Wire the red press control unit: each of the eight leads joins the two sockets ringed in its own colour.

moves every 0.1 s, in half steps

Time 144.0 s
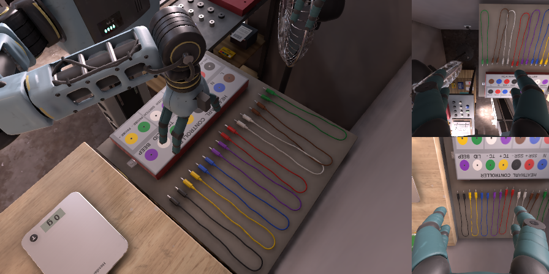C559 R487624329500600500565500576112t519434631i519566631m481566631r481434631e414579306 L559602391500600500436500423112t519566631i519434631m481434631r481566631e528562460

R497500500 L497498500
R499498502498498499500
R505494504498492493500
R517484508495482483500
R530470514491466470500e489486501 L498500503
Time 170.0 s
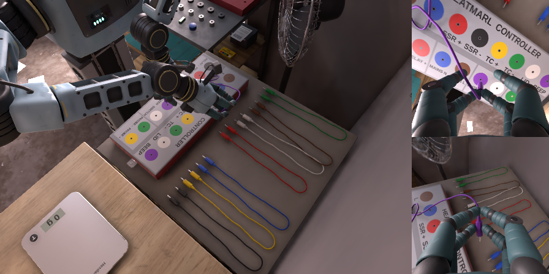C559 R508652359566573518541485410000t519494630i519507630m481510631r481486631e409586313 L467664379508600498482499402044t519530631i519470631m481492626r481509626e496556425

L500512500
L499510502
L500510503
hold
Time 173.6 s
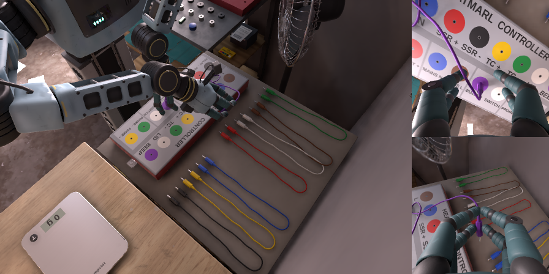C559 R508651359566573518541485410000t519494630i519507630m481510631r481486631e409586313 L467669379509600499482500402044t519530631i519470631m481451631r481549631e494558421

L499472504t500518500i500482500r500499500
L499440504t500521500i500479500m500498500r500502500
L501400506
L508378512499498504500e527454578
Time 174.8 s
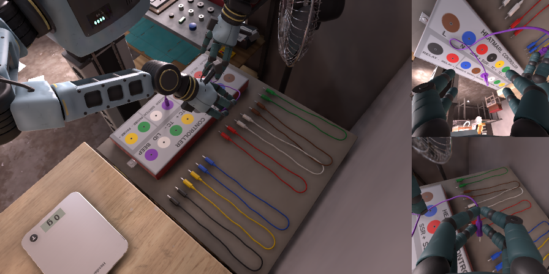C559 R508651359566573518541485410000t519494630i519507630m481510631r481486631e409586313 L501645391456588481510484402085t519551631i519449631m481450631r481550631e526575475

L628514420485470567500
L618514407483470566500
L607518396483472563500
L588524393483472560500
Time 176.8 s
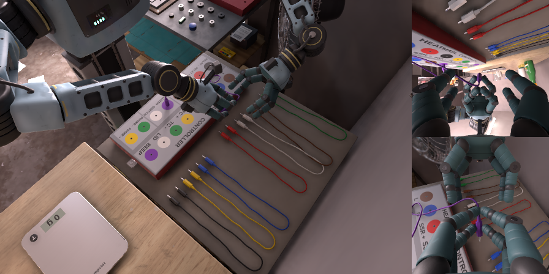C559 R508652359566573518541485410000t519494630i519507630m481510631r481486631e409586313 L520653364425550457541485410085t519550631i519450631m481450631r481550631e529600453

L447530480t500496500i500507500m500506500r500493500
L457524483t500484498i500526496m500526496r500474496
L475514490t500496500i500506500m500506500r500494500
Lt500481497i500525495m500525495r500475495
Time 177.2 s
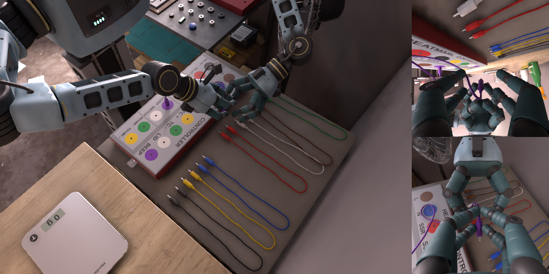C559 R508652359566573518541485410000t519494630i519507630m481510631r481486631e409586313 L513658361425550457541485410047t519533631i519470630m481470630r481529630e529602452

Lt500506501i500491501m500491501r500510501
hold
Lt500511501
hold
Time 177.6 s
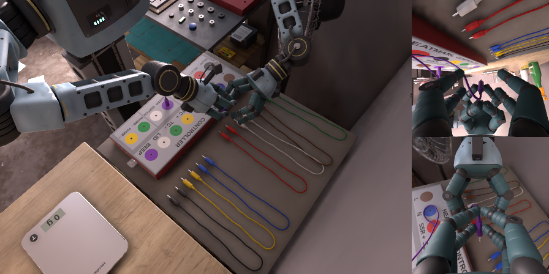C559 R508652359566573518541485410000t519494630i519507630m481510631r481486631e409586313 L512658361425550457541485410058t519538631i519464631m481464631r481536631e529602452

hold
hold
hold
L499500502
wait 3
Lt500491500i500507500m500508500r500492500
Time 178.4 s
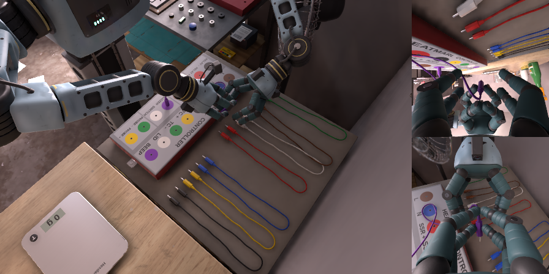C559 R508652359566573518541485410000t519494630i519507630m481510631r481486631e409586313 L512658361425550457541485410062t519539631i519461631m481462631r481539631e529602451

Li500509500m500514501r500485501
Lm500520497r500480497
Lm500520496r500480496
Lm500520494r500480494
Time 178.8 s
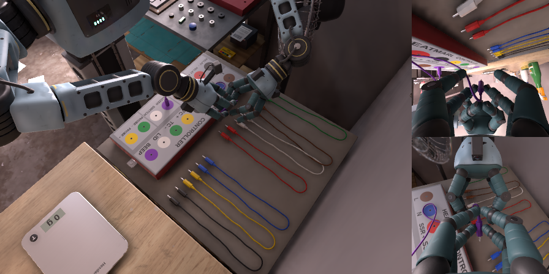C559 R508652359566573518541485410000t519494630i519507630m481510631r481486631e409586313 L512658361425550457541485410045t519530631i519469631m481480630r481520630e529602451

Lm500519493r500481493
Lm500518492r500482492
Lm500517490r500483490
Ri500497499 Lm500517490r500483490
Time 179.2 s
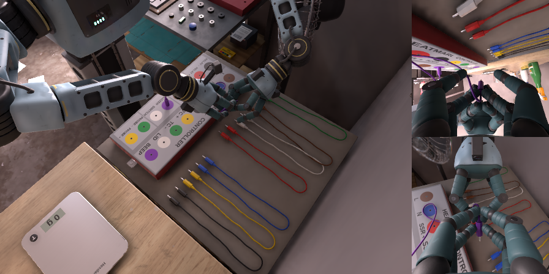C559 R508651359566573518541485410000t519494630i519507630m481510631r481486631e409586313 L512658361425550457541485410045t519530631i519470631m481492626r481509626e529602451

hold
hold
R488488498t500501499i500498499m500496498r500505498
R475474496t500496500i500503500m500500499r500502499
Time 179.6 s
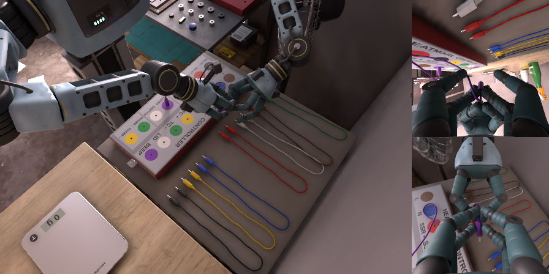C559 R507651358566573518541485410000t519493630i519507630m481510631r481486631e408586313 L512658360425550457541485410044t519530631i519470631m481492626r481509626e529602451

R462458487505506504500t500491501i500508501m500505500r500498500
R457450481511512512500t500490501i500509501m500508501r500496501
R464456468526526526500
R476468463537536534500i500504500
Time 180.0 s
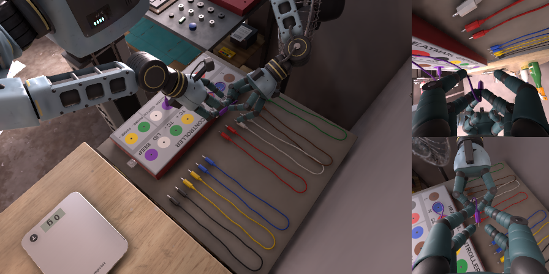C559 R501644354562577518534496406016t519483631i519516631m481516631r481484631e401582311 L512658361425550457541485410044t519530631i519470631m481492626r481509626e529602451

R490482471533530529500 Le499520502
R496492486r500499500 Le497540513
Le496556515
L498498503e493562515
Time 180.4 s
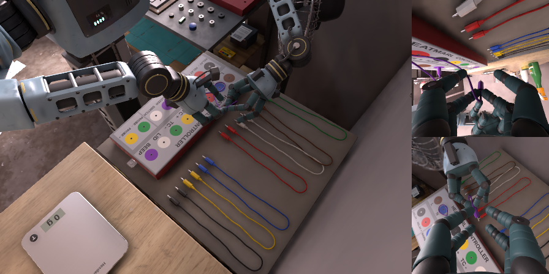C559 R500642352556580522523510403018t519483631i519517631m481517631r481483631e400582311 L512658360425550457541485410044t519530631i519470631m481492626r481509626e528607453

Le490564510
Le485566506
Le482566503
R498498493507508508500 L494496508504498495500e486550512
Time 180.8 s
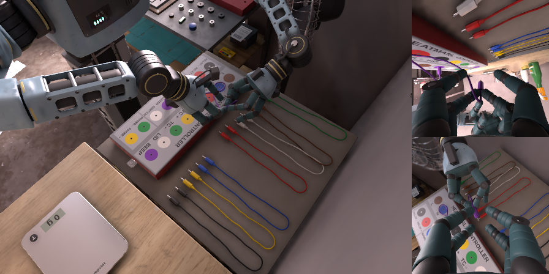C559 R500642352556580522523510403018t519483631i519517631m481517631r481483631e400582311 L512658361425550457541485410044t519530631i519470631m481492626r481509626e526618455

R498496480524524522500 L478484521511498483500e497522529
R496496466540540537500 L456468536523496468500e511482547
R497496456551548546500 L430454552534494451500
R495498455554552548500 L405444542542492441500
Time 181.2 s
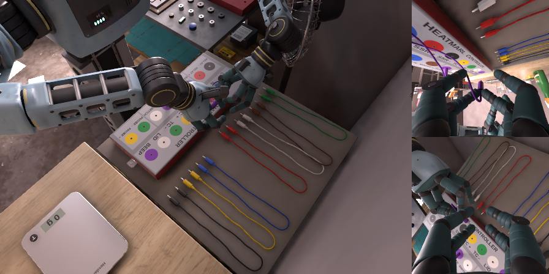C559 R500642346544585529498533406018t519483631i519517631m481517631r481483631e401583311 L505653367438569464541490410044t519530631i519470631m481492626r481509626e527617462

R493500454554552548500 L383438512546490437500
R492502455554552548500 L369440472544490438500
R491504454554552548500e527518504 L365444435543490443500
R489506453554552548500e525518504 L365450413538492449500
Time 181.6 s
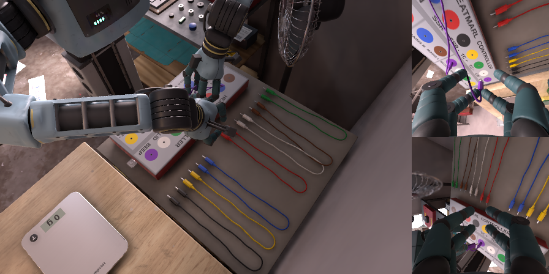C559 R499643339531584544459554426018t519483631i519517631m481517631r481483631e405587311 L485644362467593482544499410044t519530631i519470631m481492626r481509626e528603448

R488506454554552548500 L368454399535492453500
R487506459552552550500 L371464399531494455500
R486506463551552548500 L377480401528494458500
R483506466551552548500 L393508417522494466500
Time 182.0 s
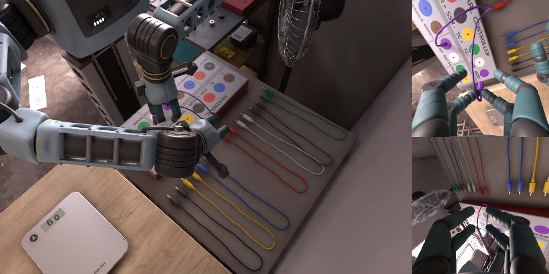C559 R496644332524575561426555461018t519483631i519517631m481517631r481483631e408590312 L465639345492600500548504412044t519530631i519470631m481492626r481509626e508590416

R482506468551552548500 L422546440514496476500
R482506468554552548500 L455578467507498485500
R484506469554552548500 L482600488
R484504472552550547500 L496602499
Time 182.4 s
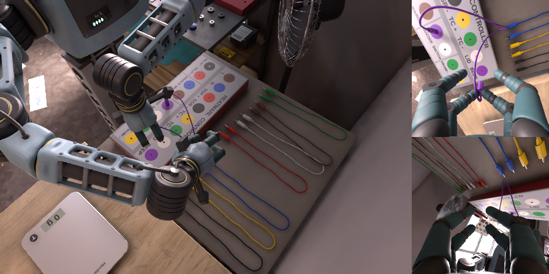C559 R494644327524563574408540497018t519483631i519517631m481517631r481483631e409596312 L457650338501600506550504413044t519530631i519470631m481492626r481509626e491592404

R483502476546546545500 L500588503499500502500
R484500482537536534500 L500564503
R489500491522522520500 L498536503
hold
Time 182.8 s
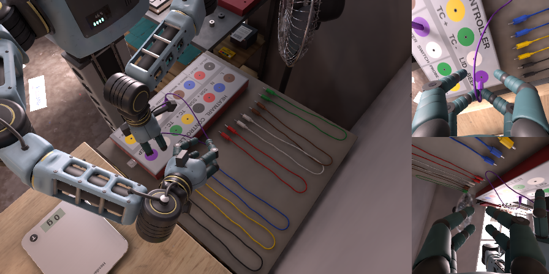C559 R491644323530550581405516525018t519483631i519517631m481517631r481483631e408600311 L457662338501600506549504413044t519530631i519470631m481492626r481509626e490598404

hold
L502500504
hold
hold
hold
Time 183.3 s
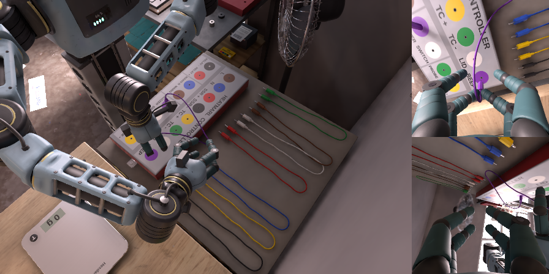C559 R492644323530550581405516526018t519483631i519517631m481517631r481483631e408600311 L457663338501600505549504413044t519530631i519470631m481492626r481509626e490599404

R496498505
L503498505
hold
R499498504
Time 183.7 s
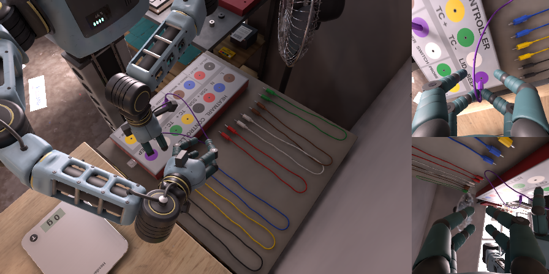C559 R491644323530550581405516526018t519483631i519517631m481517631r481483631e407600311 L458663338501600505549504413044t519530631i519470631m481492626r481509626e491599404

hold
hold
R499498504 L499508504496500499500
L501514506494500498500
L501516506
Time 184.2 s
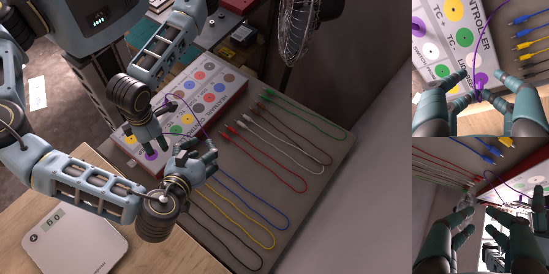C559 R491644323530550581405516526018t519483631i519517631m481517631r481483631e407600311 L458664339501600503549502413044t519530631i519470631m481492626r481509626e492599405

L501514506497500500500
L499512504
L500510503
hold
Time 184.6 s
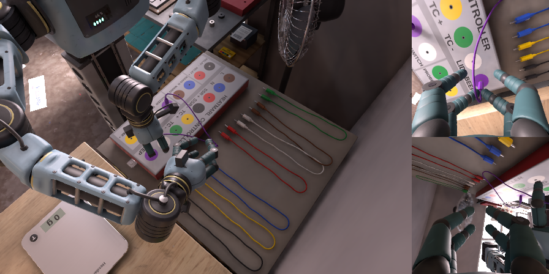C559 R491644323530550581405516526018t519483631i519517631m481517631r481483631e407600311 L458666339501600503549502413044t519530631i519470631m481492626r481509626e492600405

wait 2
L499506504
L499514504
L499520504
L500524503
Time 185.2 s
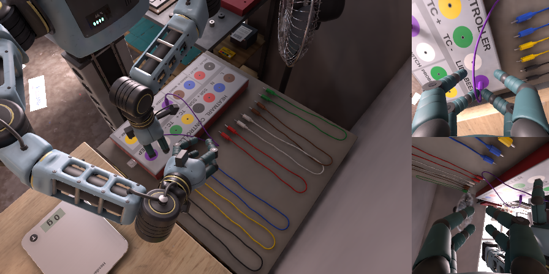C559 R491644323530550581405516526018t519483631i519517631m481517631r481483631e407600311 L458667339501600503549502413044t519530631i519470631m481492626r481509626e492601405

L500524503
L500526503
hold
hold
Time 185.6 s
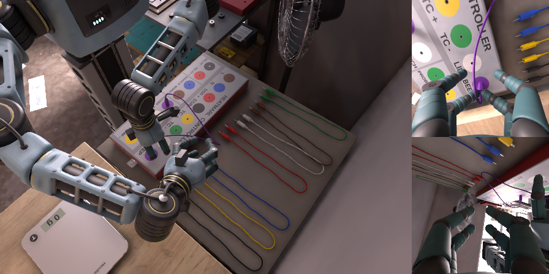C559 R491644323530550581405516526018t519483631i519517631m481517631r481483631e407600311 L458670339501600502549502413044t519530631i519470631m481492625r481509625e492602405

hold
L500508503
L500502503
L499496504
L499494504
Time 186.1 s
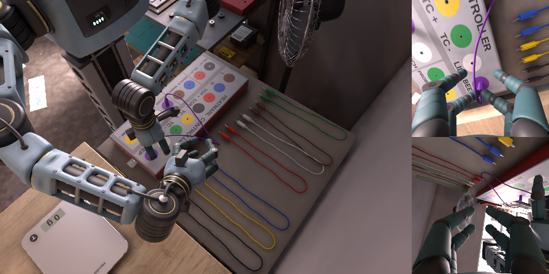C559 R491644323530550581405516526018t519483631i519517631m481517631r481483631e407600311 L458670339500600502549502413044t519530631i519470631m481492625r481509625e492602405

hold
hold
hold
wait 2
Lm500489500r500509499
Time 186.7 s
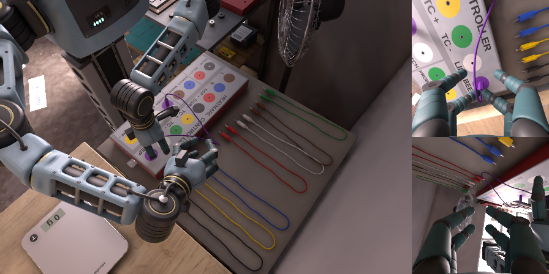C559 R491644323530550581405516526018t519483631i519517631m481517631r481483631e407600311 L458669339501600503549502413044t519530631i519470631m481493625r481509626e492601405

Lm500487502r500512501
Lm500481505r500518504
L500498503m500480504r500520504
Lm500480503r500520503
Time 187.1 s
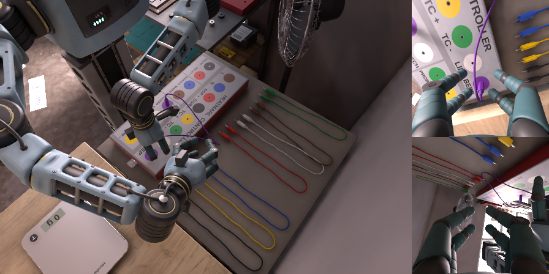C559 R491644323530550581405516526018t519483631i519517631m481517631r481483631e407600311 L458669339501600503549502413044t519530631i519470631m481478629r481522628e492601405

Lm500479501r500521501
Lm500483501r500515501
Lm500488501r500511501
Lr500506501
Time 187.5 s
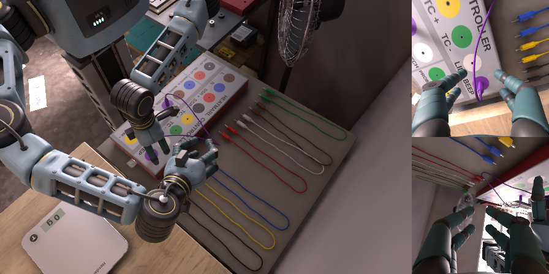C559 R491644323530550581405516526018t519483631i519517631m481517631r481483631e407600311 L458669339501600503549502413044t519530631i519470631m481455631r481545630e492601405

Lm500497500
hold
hold
R502476501 L500470503t500513500i500487500m500505500r500495500
R504454498 L500438503
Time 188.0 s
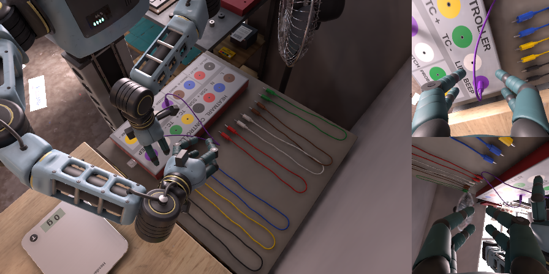C559 R491644323530550581405516526018t519483631i519517631m481517631r481483631e407599311 L458668339501600503549502413049t519533631i519468632m481452631r481548631e492601405

R507434498e511470506 L499396504
R507432498 L505372507498502499500
R504450501 L533378513500518497500
L568408521499538494500
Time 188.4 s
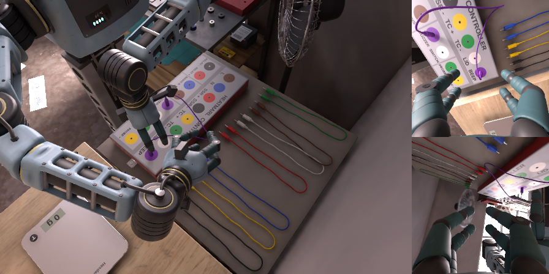C559 R492634322530550581405516526018t519483631i519517631m481517631r481483631e408595311 L459650339502600502547501412069t519543631i519458631m481456631r481544631e494592406

L606460528499558492500
L627504533499570489500
L639536537498578486500
L641550538498580486500
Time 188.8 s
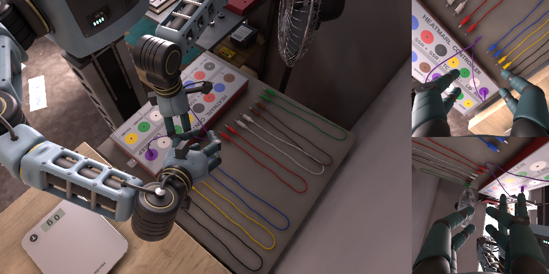C559 R493633322530550581405516526018t519483631i519517631m481517631r481483631e408594312 L478647344507600499513498401070t519543631i519457631m481456631r481544631e506590414

L638554539498580486500
L635554539498580486500
L634554541498580486500
L631554541497578488500
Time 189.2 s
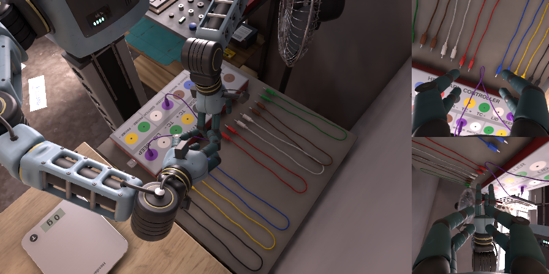C559 R493633322530550581405516526018t519483631i519517631m481517631r481483631e408594311 L501656349513599493467498406070t519543631i519457631m481456631r481544631e517593426

L619548537497570488500
L599540533498558490500
L563524520498538493500
L531512512498520496500
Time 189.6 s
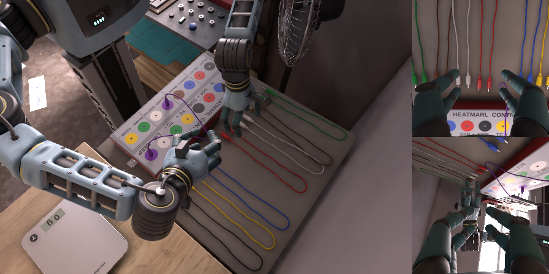C559 R493633322530550581405516526018t519483631i519517631m481517631r481483631e408594311 L520664355515598487435500424070t519543631i519457631m481456631r481544631e523596437

L509504505500508497500
L500500503
hold
hold
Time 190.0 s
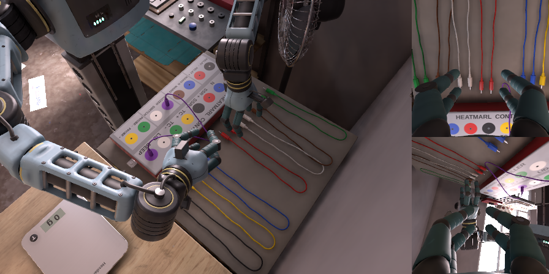C559 R493633322530550581405516526018t519483631i519517631m481517631r481483631e408594311 L520664355516598486433500425070t519543631i519457631m481456631r481544631e524596437

L499508502t500489500i500511500m500512500r500488500
L499518502t500488500
L499528502t500489500i500511500m500512500r500488500
L499534502t500488500i500512500m500512500r500488500
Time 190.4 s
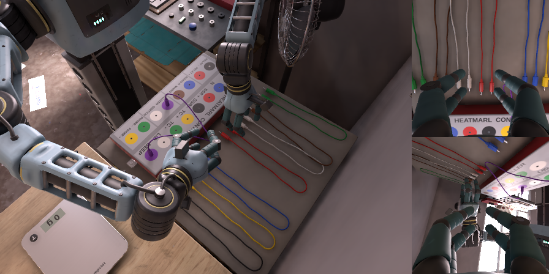C559 R493633322530550581405516526018t519483631i519517631m481517631r481483631e408594311 L520666355516598486433500425049t519532631i519467631m481467631r481533631e524597437

L499538502t500488500i500512500m500512500r500488500
L497540500t500488500i500513500m500513500r500488500
L497540500500502500500t500494500i500506500m500506500r500495500
L497538500t500496500i500506500m500506500r500495500
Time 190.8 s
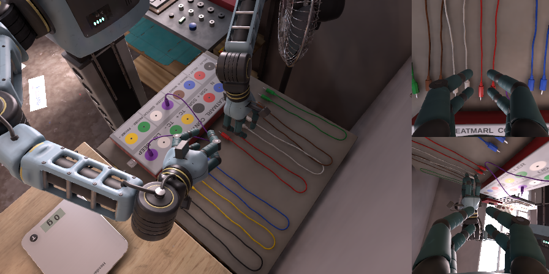C559 R493633322530550581405516526018t519483631i519517631m481517631r481483631e408594311 L520674354516598487433500426023t519518631i519480632m481480631r481521631e523601436

L499536502t500496499i500506499m500505499r500496499
L499530502t500491497i500513495m500512496r500488496
L499520504t500500499i500501500m500501500r500498500
Lt500503501
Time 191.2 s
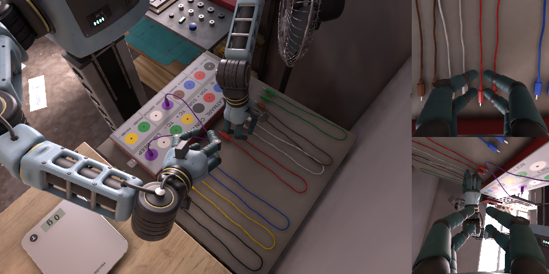C559 R493633322530550581405516526018t519483631i519517631m481517631r481483631e408594311 L520679354516598486433500426011t519514630i519487630m481487630r481514630e522603435

Li500495502
hold
hold
L496510502m500499500
L491522505500502500500
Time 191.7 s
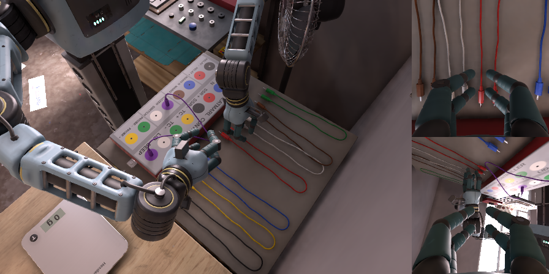C559 R493633322530550581405516526018t519483631i519517631m481517631r481483631e408594311 L520679354516598486433500426018t519517631i519484631m481484631r481516631e522604435

L482522513
L477514522
L478510521
L488512516
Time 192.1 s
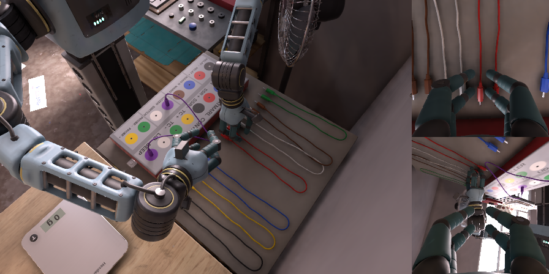C559 R493633322530550581405516526018t519483631i519517631m481517631r481483631e408594311 L517682356515598486432500426018t519517631i519483631m481483631r481517631e523605436

L494510508
hold
hold
Rt500494500i500506500m500506500r500494500 L498506503t500494500i500505500m500504500r500496500
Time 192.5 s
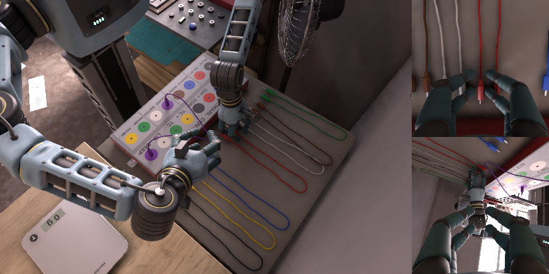C559 R493633322530550581405516526018t519483631i519517631m481517631r481483631e408594311 L516683357516598486432500426018t519517631i519483631m481483631r481516631e523605436

Rt500482500i500518500m500518500r500482500
Rt500472500i500529500m500529500r500472500 Lt500494500i500505500
Rt500473500i500528500m500528500r500472500 Lt500494500i500505500m500505500r500496500
Rr500481499 Lt500494500i500505500r500496500
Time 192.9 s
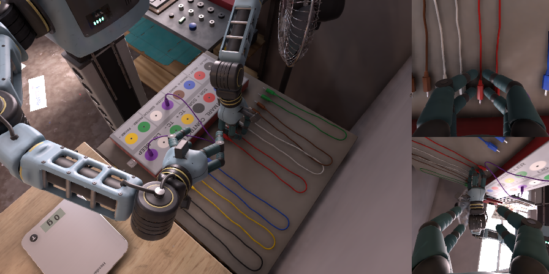C559 R493633322530550581405516526068t519457632i519541632m481541632r481459632e408594311 L516683357515598486432500426005t519510631i519489631m481485631r481514631e523605436

Lt500494500i500505500m500505500r500496500
Li500505500m500505500r500495500
L499508502m500506500r500501500
Lt500497498i500504498m500504498r500497499
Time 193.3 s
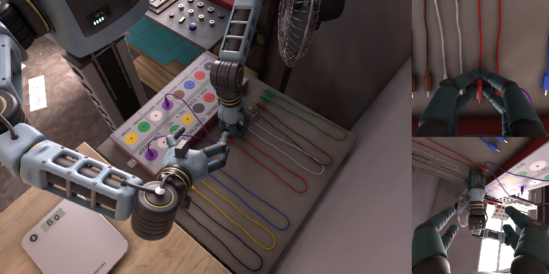C559 R493633322530550581405516526085t519449631i519550631m481550631r481450631e408594312 L516683358515598487432501427000t519506632i519492632m481486632r481512631e523605436

Lt500495498i500506497m500506498r500495498
L497508500497500500500t500495498i500506497m500506498r500494498
L499506502
L499500502
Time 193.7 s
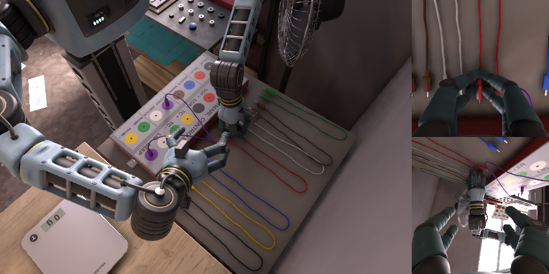C559 R493633322530550581405516526085t519449631i519550631m481550631r481450631e408594312 L516683358515598486432501427000t519505631i519492632m481486631r481511631e523605436

L500490500
L504474495t500496498m500506498
L507454491498502499500
L504430485494514495500t500497498
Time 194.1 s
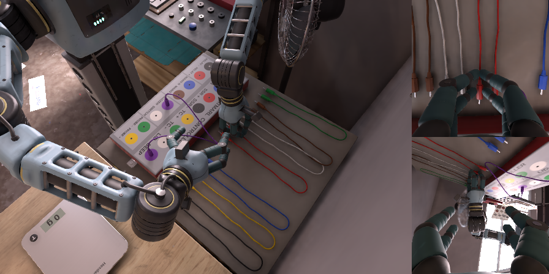C559 R493633322530550581405516526085t519449631i519550631m481550631r481450631e408594311 L517680357515598486432500427000t519505631i519492632m481487631r481511631e523604437

L496416479486530492500i500505497
L482416478477548487500
L469426481471562485500
L458440485469570481500
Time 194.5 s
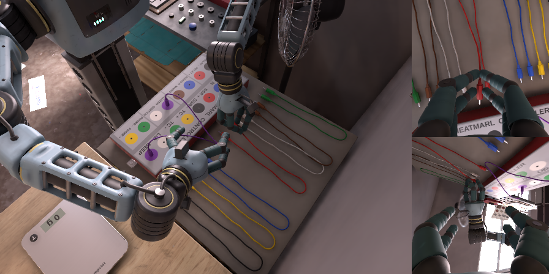C559 R493633322530550581405516526085t519449631i519550631m481550631r481450631e408594311 L515667352517595472417498444000t519505631i519492631m481487631r481511631e525598440

L453448488468572479500e517480547
L452454490467574481500e515488545
R499502504 L452458492467574481500t500498499i500504498e514492547
R498522509 L452458492467574481500e512496543
